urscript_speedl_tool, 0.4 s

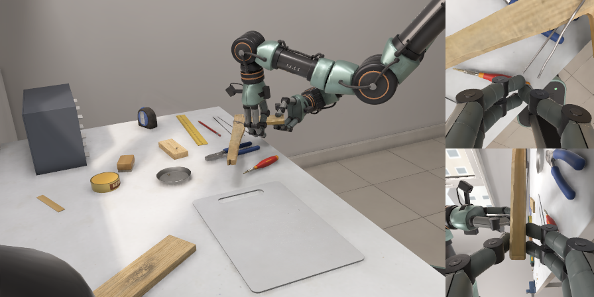R 141 459 1291, -59 -1 -81, 0 100 -2, 9, tips 0 -14 145, 12 12 146, -12 11 146. L 76 451 1174, 10 99 7, 53 -11 84, 0, tips 0 7 144, 12 -2 146, -12 -3 145. Camera 1302, -2 39 92, 100 6 0

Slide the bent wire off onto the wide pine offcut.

speedl(in_tool([0.000, 0.000, 0.000, 0.00, 0.00, 0.00]), a=5) # right
rq_move(255) # right
set_thumb([0.000, 0.000, 0.000]) # right
set_index([0.000, 0.000, 0.000]) # right
set_middle([0.000, 0.000, 0.000]) # right
speedl(in_tool([-0.001, 0.000, -0.008, 0.00, 0.00, 0.00]), a=5) # left
rq_move(254) # left
set_thumb([0.000, 0.012, 0.002]) # left
set_index([0.000, -0.012, 0.003]) # left
set_middle([0.000, -0.012, 0.003]) # left
